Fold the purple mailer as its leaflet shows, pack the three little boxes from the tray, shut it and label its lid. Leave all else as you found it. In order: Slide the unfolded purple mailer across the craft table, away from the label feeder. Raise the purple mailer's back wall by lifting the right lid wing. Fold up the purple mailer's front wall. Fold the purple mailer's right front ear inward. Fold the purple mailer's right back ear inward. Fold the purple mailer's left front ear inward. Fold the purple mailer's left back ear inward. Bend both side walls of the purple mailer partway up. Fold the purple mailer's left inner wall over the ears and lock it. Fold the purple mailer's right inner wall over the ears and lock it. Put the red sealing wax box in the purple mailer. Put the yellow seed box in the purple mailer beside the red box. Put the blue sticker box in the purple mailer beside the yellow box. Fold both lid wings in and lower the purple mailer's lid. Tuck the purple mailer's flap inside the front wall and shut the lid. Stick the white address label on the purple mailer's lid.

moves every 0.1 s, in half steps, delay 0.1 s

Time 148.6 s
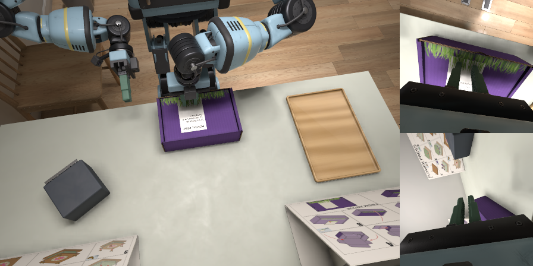C565 R446667354515531406495595530010e365627396 L492676358500600500599500516022e560629394

hold
hold
L500500500
R500500500500500500540 L503492500500500500540
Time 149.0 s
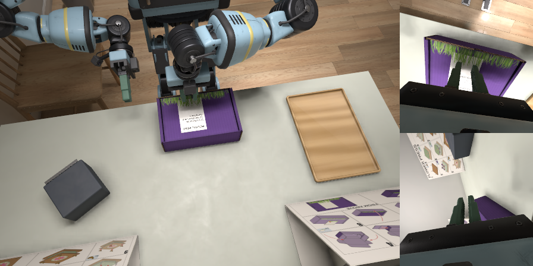C565 R446667354515531406495595530010e365626396 L492671358500600500599500516022e560627393

R500500500500500500540 L511460500500500500540e513478488
R500500500500500500540 L527432502500500500540e535446476
R500498500500500500540 L559442505501500499539e567432484
R500498500500500500540 L589470508e589452511
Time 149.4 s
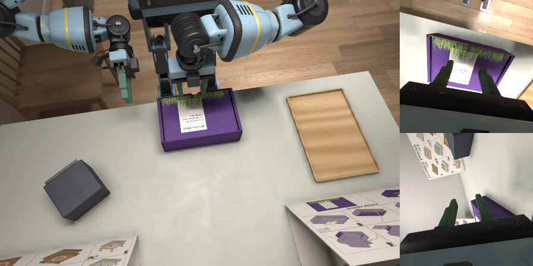C565 R446667354515530406495595530047e365627396 L496661358500600499599500516062e563622391

L603488511e594478531
L606490511
R500502500 L604490510
L602488510
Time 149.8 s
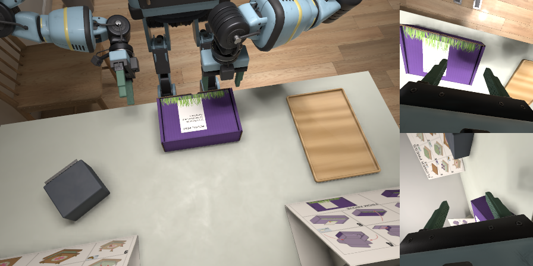C565 R446667354515531406495595530080e365626396 L518658360500600500599500516080e583615396

L602490510
L596490509500500500500
L561494507
L521498502
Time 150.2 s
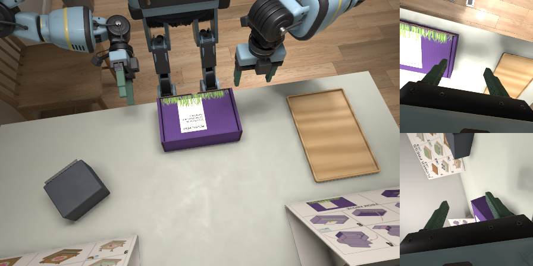C565 R446667354515530406495595530080e365626396 L539655362500600500599500516080e599611407

hold
hold
hold
hold
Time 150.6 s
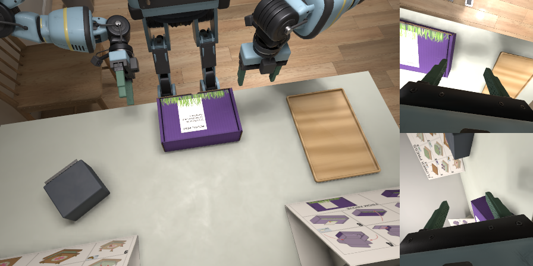C565 R445667354515531406495595530080e365626396 L540655362500600500599500516080e601611408

hold
hold
hold
hold
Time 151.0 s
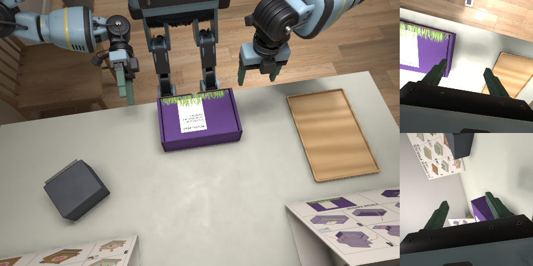C565 R446667354515531406495595530080e365626396 L540655362500600500599500516080e601611408

hold
hold
hold
hold
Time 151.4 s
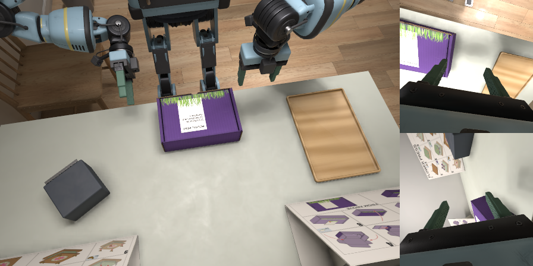C565 R446667354515531406495595530080e365626396 L540655362500600500599500516080e601611408

done
